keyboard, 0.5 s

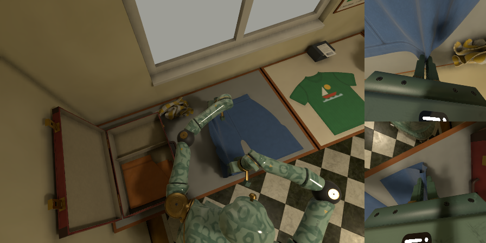R 191 974 144, -28 96 -6, -94 -29 -17, 10. L 120 1027 561, -25 89 37, -97 -25 -5, 6. Base. Camera 1110, -7 91 41, 100 7 0

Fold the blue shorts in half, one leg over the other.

R> x4 B 6 -11 0.5
